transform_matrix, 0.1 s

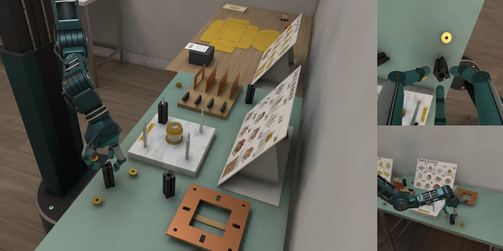R 430 -377 97, 0 0 -100, -96 27 0, 45, tips 0 -31 152, 27 15 152, -26 15 153. Base. Camera 837 -935 768, -23 75 -62, 94 33 5
matrix: -0.273 -0.962 -0.002 0.430 -0.962 0.273 0.003 -0.377 -0.002 0.003 -1.000 0.097; gripper: 0.045; thumb: 0.000 -0.031 0.152; index: 0.027 0.015 0.152; middle: -0.026 0.015 0.153
base: 0.000 0.000 0.000

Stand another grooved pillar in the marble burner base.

matrix: -0.274 -0.962 -0.001 0.430 -0.962 0.274 0.002 -0.377 -0.001 0.001 -1.000 0.084; gripper: 0.046; index: 0.026 0.015 0.152; middle: -0.027 0.016 0.153
